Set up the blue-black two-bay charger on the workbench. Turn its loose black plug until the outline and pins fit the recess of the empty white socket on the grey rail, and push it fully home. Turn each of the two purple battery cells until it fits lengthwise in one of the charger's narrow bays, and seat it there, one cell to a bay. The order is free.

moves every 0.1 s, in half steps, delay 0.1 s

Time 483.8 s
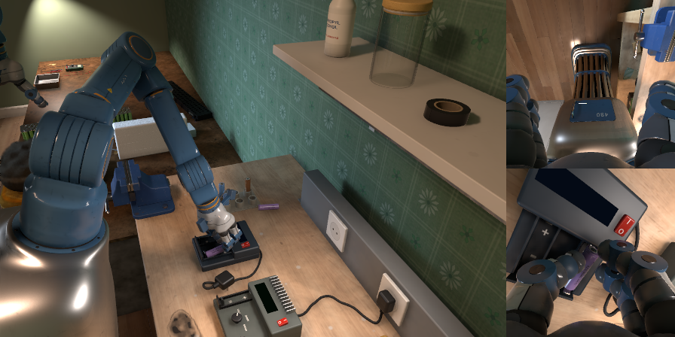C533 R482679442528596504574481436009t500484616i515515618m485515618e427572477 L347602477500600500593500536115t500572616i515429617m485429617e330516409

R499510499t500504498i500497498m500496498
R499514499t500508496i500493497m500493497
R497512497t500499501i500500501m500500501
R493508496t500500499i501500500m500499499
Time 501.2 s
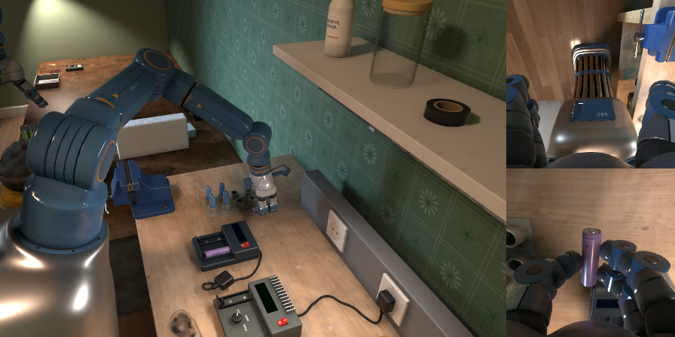C533 R507676476511599501534497406014t500481616i515518617m485518618e438581477 L347602478500600500593500536115t500572616i515429617m485429617e330517408

R420488448505500483500
R412498441505500483500e408484498
R410496438507500481500e390510494
R414496442507500481500
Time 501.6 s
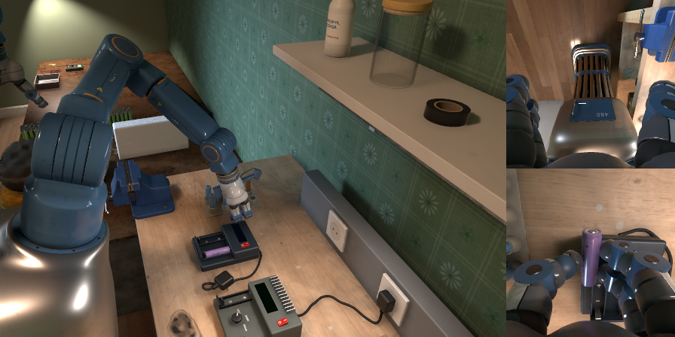C533 R489674464525597506534497406014t500481616i515518617m485518618e419574477 L347602477500600500593500536115t500572616i515429617m485429617e330516409

R423496448505500483500
R443496459503500489500
R464498474501500493500
R484500488501500496500
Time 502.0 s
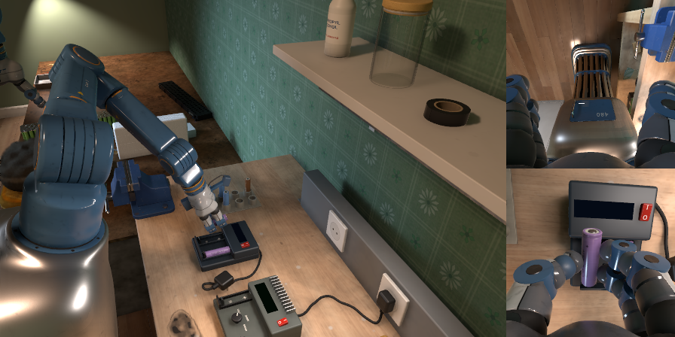C533 R474673454535593509534496406014t500481616i515518617m485518618e397579474 L347602477500600500593500536115t500572616i515429617m485429617e330516409

R496500496
hold
hold
R500510500
R500522500
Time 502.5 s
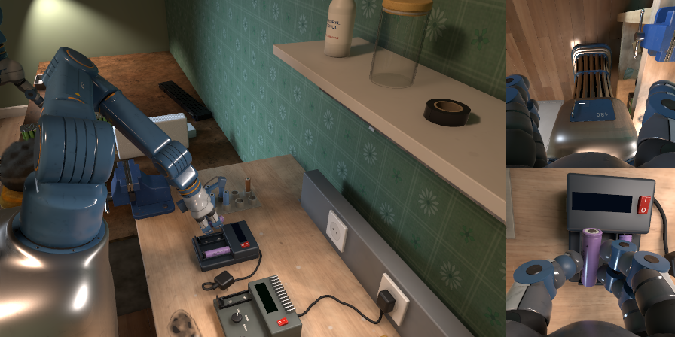C533 R472673453537593509534496406014t500481616i515518617m485518618e393580472 L347602478500600500593500536115t500572616i515429617m485429617e330516409

R500530500501502499500
R497534500
R497530500499500501500
R499520499499498504500
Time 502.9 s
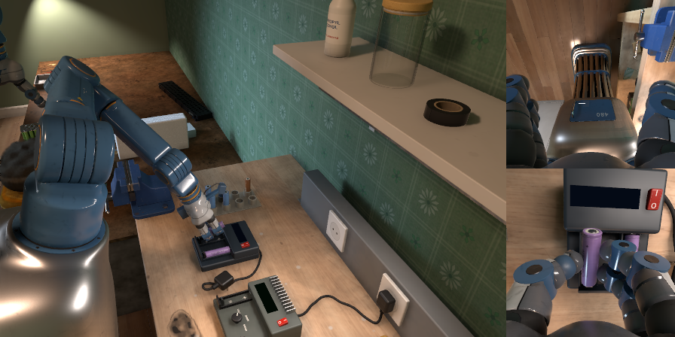C533 R472678453537592510533497406014t500481616i515518617m485518618e392586472 L347602478500600500593500536115t500572616i515429617m485429617e330516409

R500512500500500506500
R501508499497500506500
hold
hold
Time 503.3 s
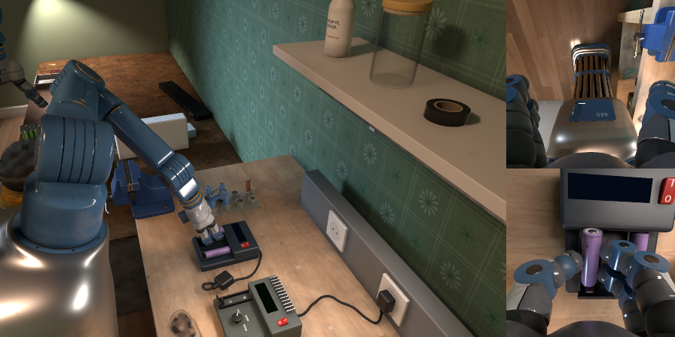C533 R472683453534594508534496406014t500481616i515518617m485518618e395588473 L347602478500600500593500536115t500572616i515429617m485429617e330516409

hold
Ri500499500m500499499
Rt500499500i500499500m500499500
Ri500501500m500501500
Rt500498500i500502500m500502500
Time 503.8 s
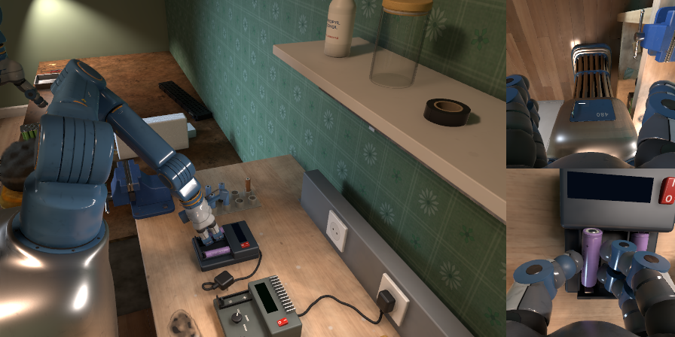C533 R472683453533594508534496406014t500481616i515518618m485518618e396587474 L347602478500600500593500536115t500572616i515429617m485429617e330516409

Rt500498500i500503500m500503500
R499500499t500497500i500504500m500504500
Ri500502500
hold
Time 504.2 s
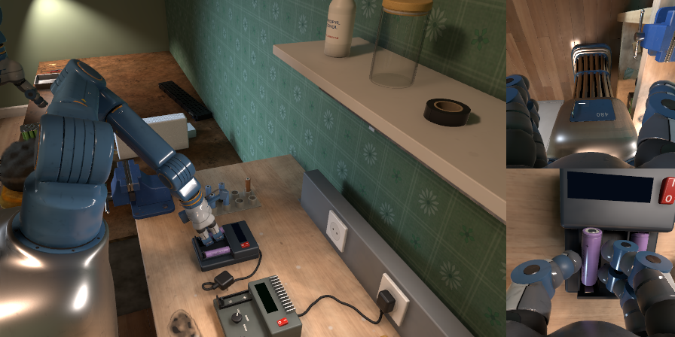C533 R472683453533594508534496406018t500479616i515520618m485519618e395587474 L347602478500600500593500536115t500572616i515429617m485429617e330516409

hold
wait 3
R500498500
R501494501
R504490501499496501500m500499499
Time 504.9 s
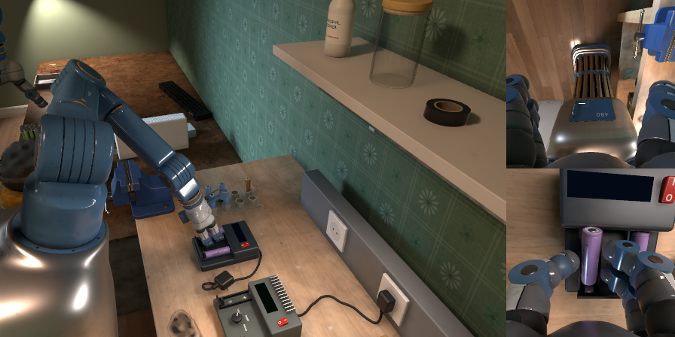C533 R472683453533594508534496406022t500477616i515521618m485522618e395587474 L347602478500600500593500536115t500572616i515429617m485429617e330516409

R509484503496488502500
R513484504490476502500
R513492507484462502500e499516499
R513496507482454502500e494526497
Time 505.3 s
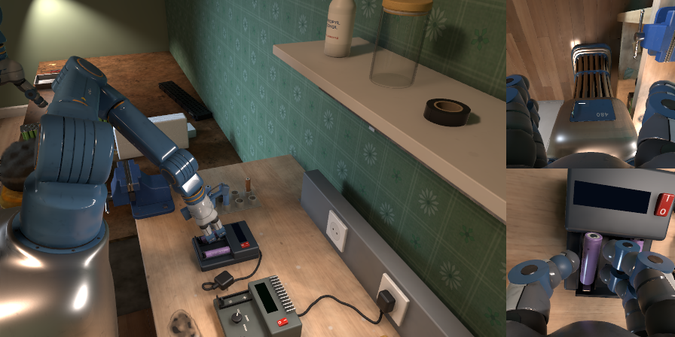C533 R473680453532594508540494408022t500477616i515521618m485521617e397586474 L347602478500600500593500536115t500572616i515429617m485429617e330516409

R513498507480454500500e496528496
R511498505483462500500t500505500i500495500m500496500
R507498504490474502500
R504498501496486502500t500506500i500494500m500496500
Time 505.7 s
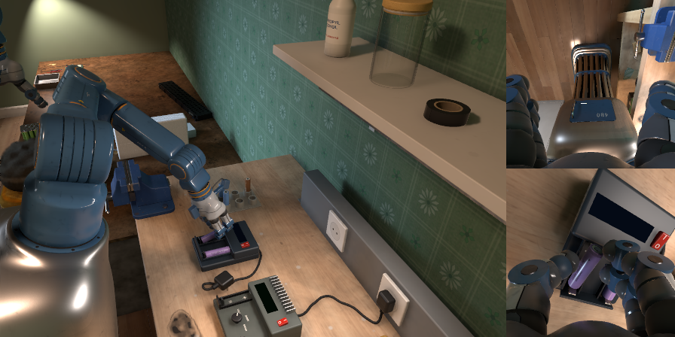C533 R476679455529596504570482430021t500477616i515521618m485521617e395591473 L347602478500600500593500536115t500572616i515429617m485429617e330516409

Rt500506500i500494500m500495500
R500502500t500505500m500495500
R499506499500500500500m500495500
R499508499t500505497i500495497m500497498
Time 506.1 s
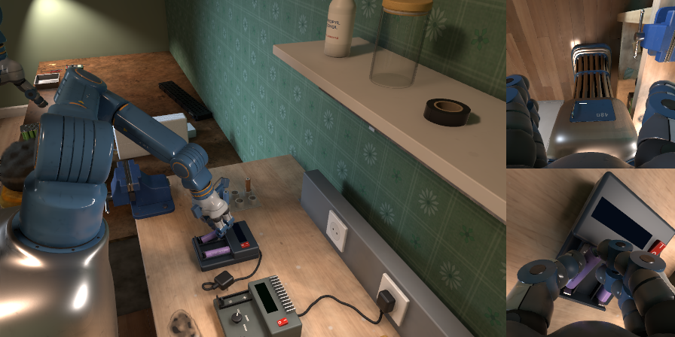C533 R477679455528596504574481435010t500483616i515515618m485517617e396592473 L347602478500600500593500536115t500572616i515429617m485429617e330516409

R499512499t500501500i500499500m500498500
R496514499i500499500m500498500
R493514496
R493512496t500501499i499498499m501498499
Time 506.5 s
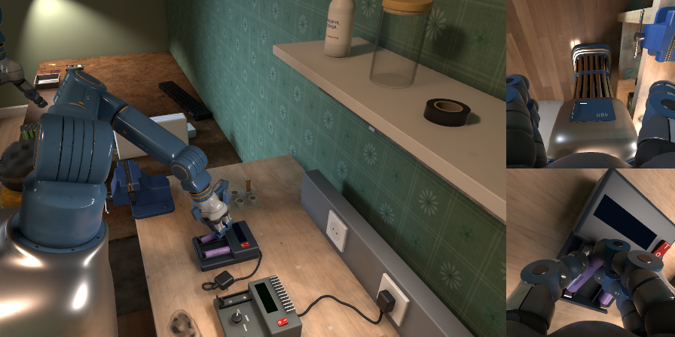C533 R476681455528596504574481435005t500486616i516513618m484515618e395593473 L347602477500600500593500536115t500572616i515429617m485429617e330516409

R490508496t500504498i498497498m501497498
R487508496500500500500
R484508496i495495500
R486510495501500496500t500501500i498497500m500499500
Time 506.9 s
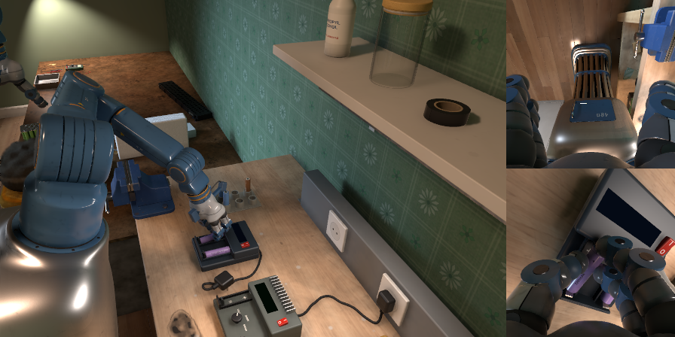C533 R475682455529595504574480435005t500487615i519514618m485514618e393594472 L347602477500600500593500536115t500572616i515429617m485429617e330516409

R490508496504500487500t500498501i501502501m500501501
R497506497505500489500t500496501i502505500m500503501
R499502499503500494500t500496501i501506501m500503501
Rt500495501i500506501m500504500
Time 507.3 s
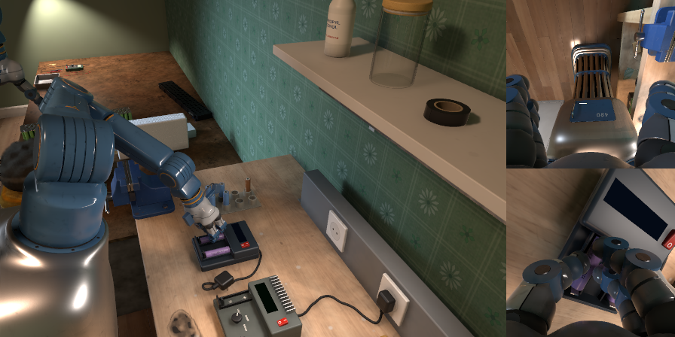C533 R473683454535593507572477435002t500488615i518511617m485514618e387597469 L347602477500600500593500536115t500572616i515429617m485429617e330516409

Rt500494501i500505501m500504500
R500498500t500487501i499511500m500509500
Rt500485501i497511499m500507500
Rt500485502i497507500
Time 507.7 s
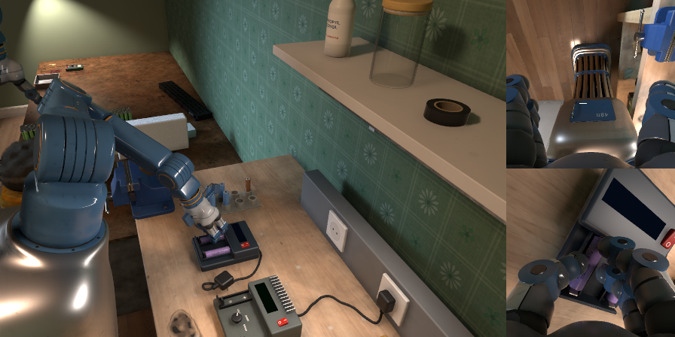C533 R473683454536593507572477435010t500485614i518517618m485518618e387597469 L347602477500600500593500536115t500572616i515429617m485429617e330516409

Rt500487502i498503500
Rt500497501
R501498499t500502500i499499500
Rt500505500
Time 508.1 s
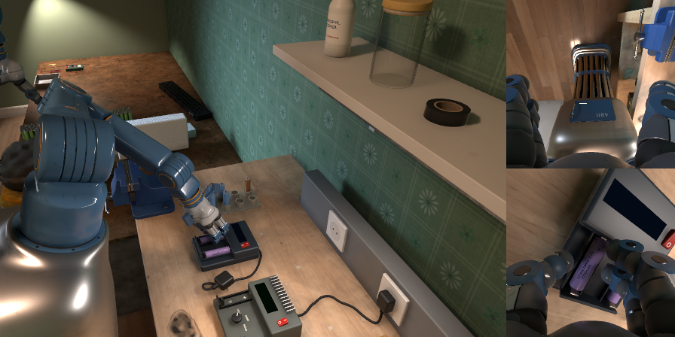C533 R473683454536593507572477435030t500471616i516524617m485523618e387597469 L347602478500600500593500536115t500572616i515429617m485429617e330516409

hold
hold
R494494503497500509500
R487490505493500519500
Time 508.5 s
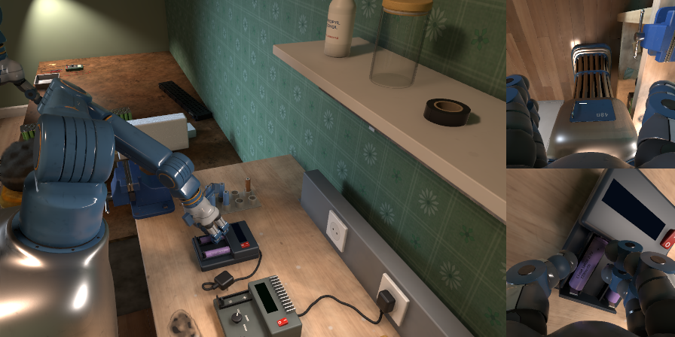C533 R473683454536593507572477435025t500475616i515523617m485523618e387597469 L347602478500600500593500536115t500572616i515429617m485429617e330516409

R482492505491500524500
R480494506491500527500e543458519
R489500503493500519500
R497510500
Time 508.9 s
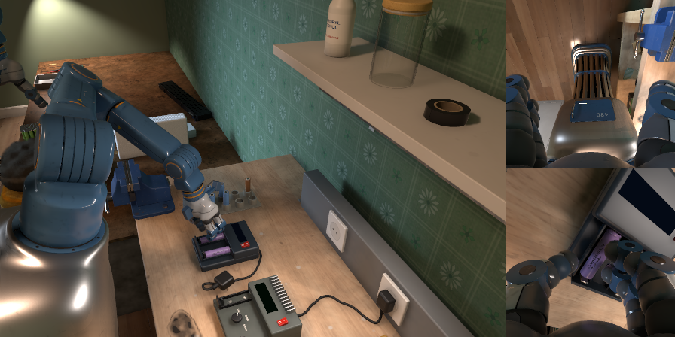C533 R469681455520598501575485436025t500476616i515523617m485523618e395588473 L347602478500600500593500536115t500572616i515429617m485429617e330516409

R497514500
R500512500
R500510500
hold
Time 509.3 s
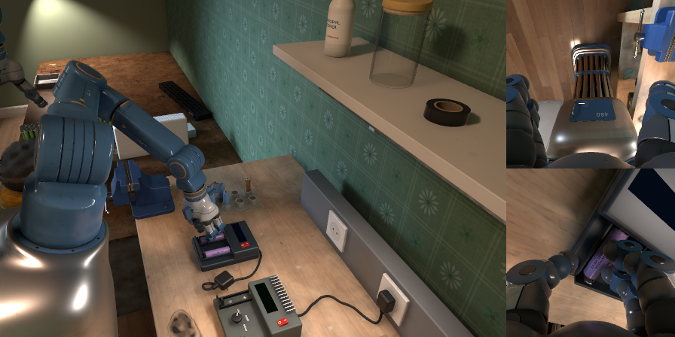C533 R469683455518598500576486436024t500476616i516521616m485523618e396588474 L347602477500600500593500536115t500572616i515429617m485429617e330516409

Ri499503502
Ri499504503
Ri498505503m500499499
Ri498506503
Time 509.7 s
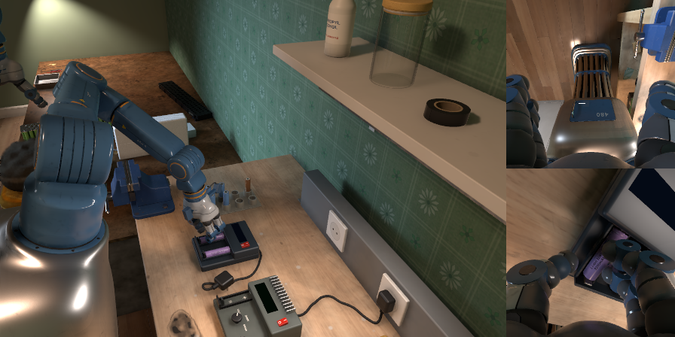C533 R469683455518598500576486436024t500476616i516520616m485524618e396589474 L347602477500600500593500536115t500572616i515429617m485429617e330516409

hold
R499504499i498507503
R500498497i498508504
R501486496t500497500i497511504m501501500
R505468491501500499500t500491500i497518503m501507500
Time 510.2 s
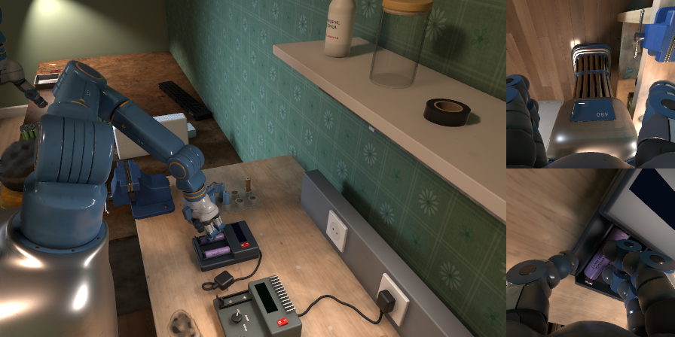C533 R469682455518598500576486436025t500476616i516522617m484524617e396588474 L347602478500600500593500536115t500572616i515429617m485429617e330516409

R508452483503500494500t500489500i499516500m500511500
R516446466503502491500i501508498e491482497
R523448450504506493500i502501498e511490503
R533462434500510506500e557492519
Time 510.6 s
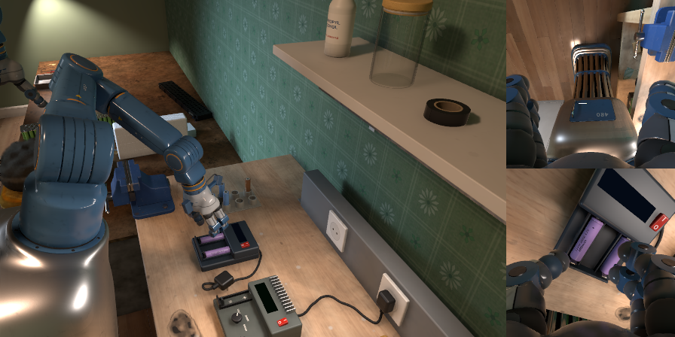C533 R471672450522598501574484435046t500466616i514537618m485532617e395584473 L347602477500600500593500536115t500572616i515429617m485429617e330516409

R537478421495514520500e604496528
R539490416492518528500e635500524
R539496413491520533500e650510511
R535496417492520531500e644514497
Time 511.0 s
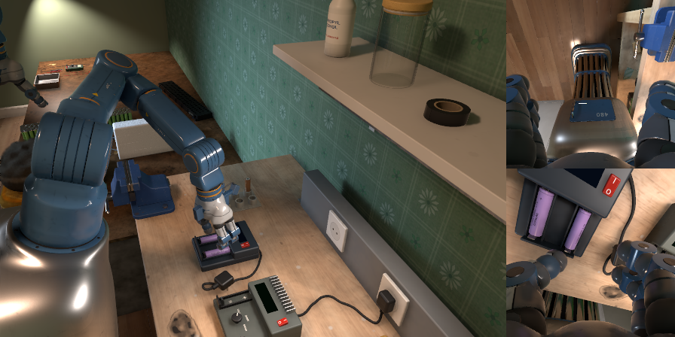C533 R478668435510599497569491428048t500464616i515535618m485534617e415583478 L347602478500600500593500536115t500572616i515429617m485429617e330516409

R531496427492518528500e623514487
R524496446493514521500e587512487
R515498464496508513500e556510487
R505498483499504507500e527504495
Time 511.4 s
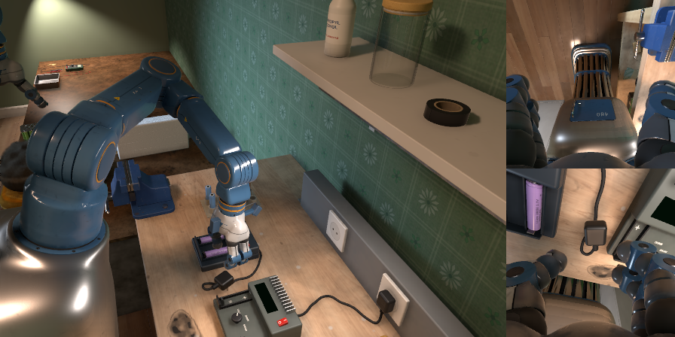C533 R485667419488599492560500420048t500464616i515535618m485535617e442586476 L347602477500600500593500536115t500572616i515429617m485429617e330517409

hold
hold
hold
Re501496501
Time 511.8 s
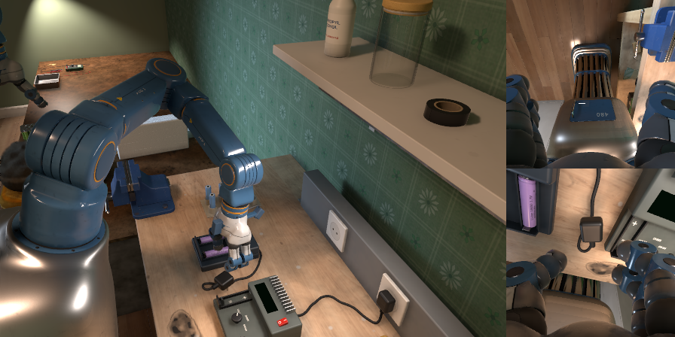C533 R486667417485598491559502419048t500464616i515535618m485535617e445586475 L347602478500600500593500536115t500572616i515429617m485429617e330516409

Re522452491
Re541414481
Re549400469
Re553400459
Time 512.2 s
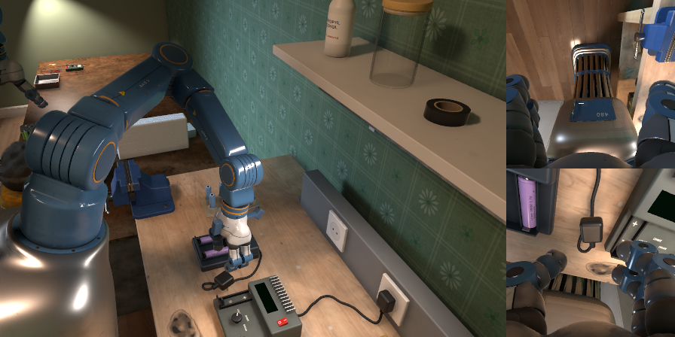C533 R486667417485598491558502419048t500464616i515535618m485535617e450577473 L347602478500600500593500536115t500572616i515429617m485429617e330517409

Re554408449
R500500500e551418444
Re550428440
Re548438435
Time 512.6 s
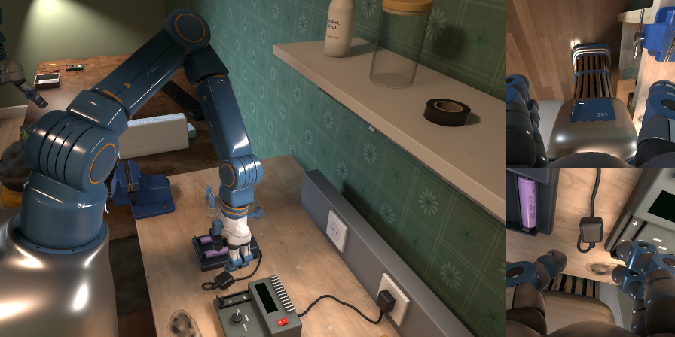C533 R486667417485598491559502419048t500464616i515535618m485535617e462556463 L347602478500600500593500536115t500572616i515429617m485429617e330517409

Re545448435
Re541456437
Re537464438
Re533472443
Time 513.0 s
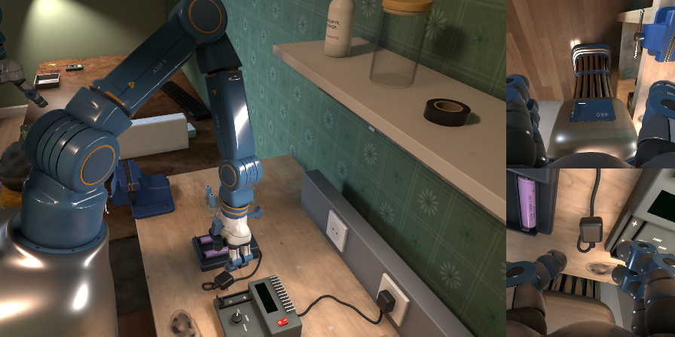C533 R486667417485599491559502419048t500464616i515535618m485535617e472544449 L347602477500600500593500536115t500572616i515429617m485429617e330516409

Re527478448
Re524484454
Re520488459
Re519490463
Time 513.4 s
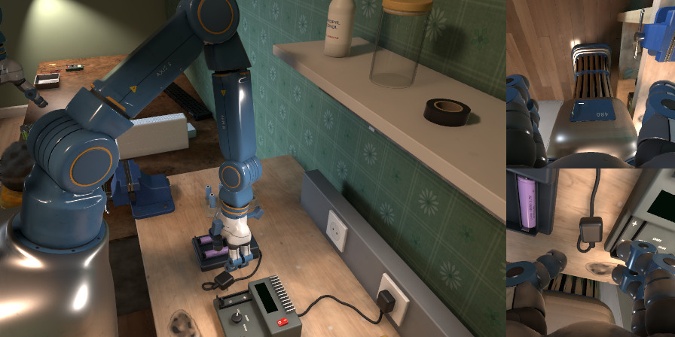C533 R486667417485599491559502419048t500464616i515535618m485535617e478539437 L347602477500600500593500536115t500572616i515429617m485429617e330516409

Re516492466
Re511494474
hold
hold
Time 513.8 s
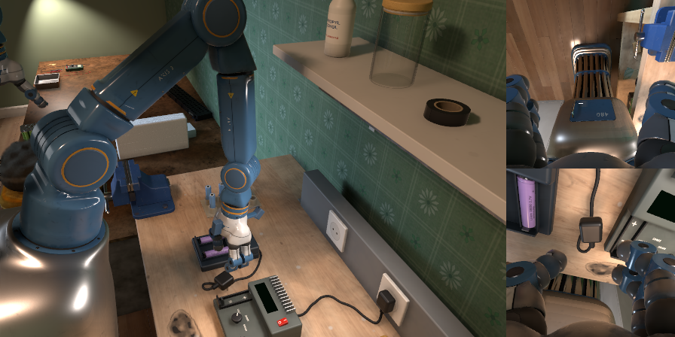C533 R486667417485599491559502419048t500464616i515535618m485535617e482538430 L347602477500600500593500536115t500572616i515429617m485429617e330517409

hold
R499510499501498499500t500501500i500499500
R497524497501496496500t500504499i500497499m500498500
R494540494501494493500t500502500i500498500
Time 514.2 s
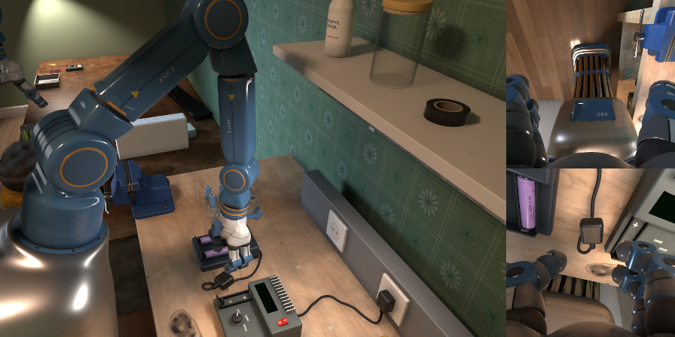C533 R486668417486599492559502419048t500464616i515535618m485535617e483538429 L347602478500600500593500536115t500572616i515429617m485429617e330516408

R491550495501492493500t500504499i500497499m500497499
R493550496501492493500t500499500i500499500m500499500
R497544497501494493500t500499500
R499536499
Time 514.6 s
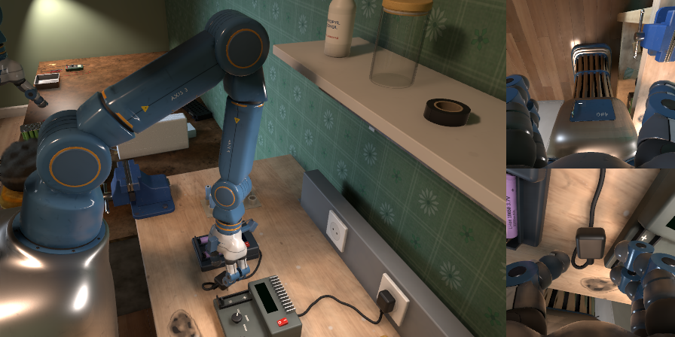C533 R484679416492599491564498423043t500467616i515533617m485533617e492547423 L347602477500600500593500536115t500572616i515429617m485429617e330517408

R499530501
R500522500
R500512500
R500506500
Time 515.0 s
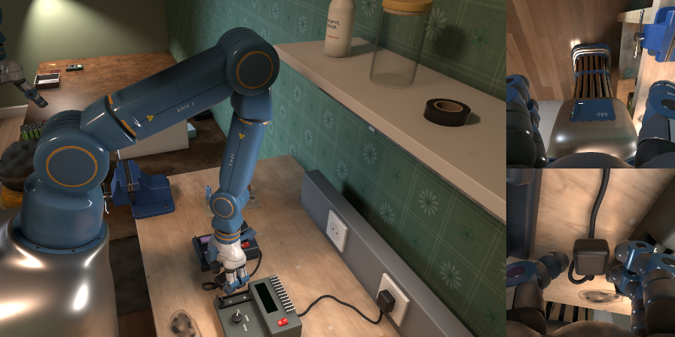C533 R484685416493599491564498423044t500466616i515533617m485533617e496554420 L347602478500600500593500536115t500572616i515429617m485429617e330517408

hold
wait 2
Rt500505500i500495500m500495500
hold
hold
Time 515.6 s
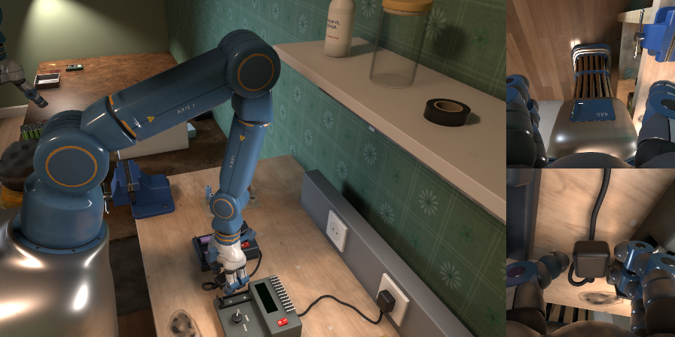C533 R484686416493599492564498423041t500468616i515531617m485531617e497555420 L347602477500600500593500536115t500572616i515429617m485429617e330517408

Rt500505500i500495500m500495500
Rt500505500i500495500m500495500
Rt500503500i500495500m500495500
Rt500505498i500496498m500496498
Rt500516492i500487494m500487494
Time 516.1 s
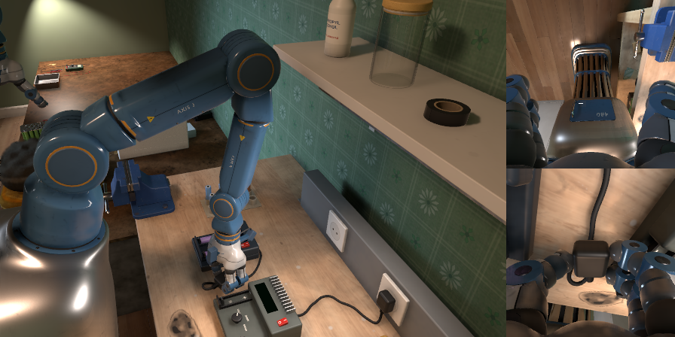C533 R484686416493599492564498423032t500472616i515527618m485527618e497555420 L347602477500600500593500536115t500572616i515429617m485429617e330517408

Rt500525483i500479488m500479488
Rt500527481i500477487m500477487
Ri500476487m500476487
hold
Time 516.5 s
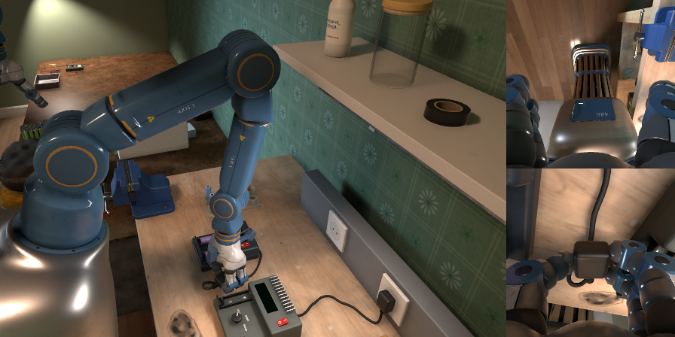C533 R484686416493599492564498423029t500475614i515526617m485526617e497555420 L347602477500600500593500536115t500572616i515429617m485429617e330517408

Rt500525483
Ri500476486
hold
R500490500
R500474500
R507454501499502501500
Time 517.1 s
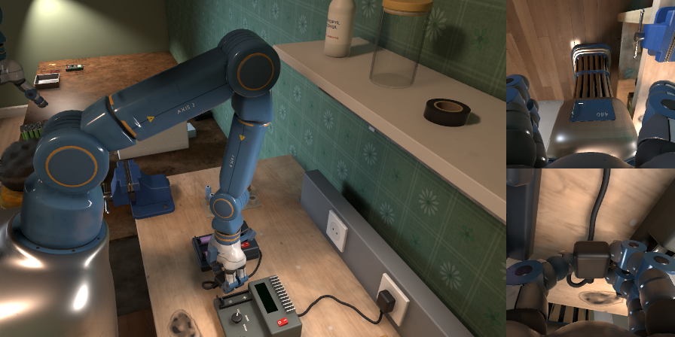C533 R484686416493599492564498423029t500475614i515526617m485526617e496554420 L347602477500600500593500536115t500572616i515429617m485429617e330517408

R520434508496504504500
R536426520494506506500e421436582
R547430532494508506500e424454577
R556436531492512509500e436474564
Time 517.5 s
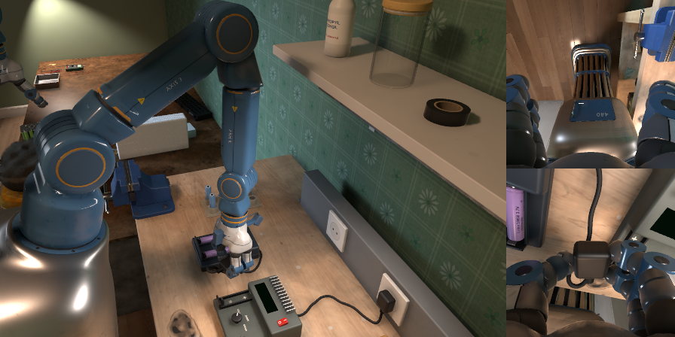C533 R489672419490599490562498422029t500475614i515526617m485526617e485542430 L347602477500600500593500536115t500572616i515429617m485429617e330516408

R569440535492514509500
R577444538492514506500
R584460542494514503500
R590478545499516499500
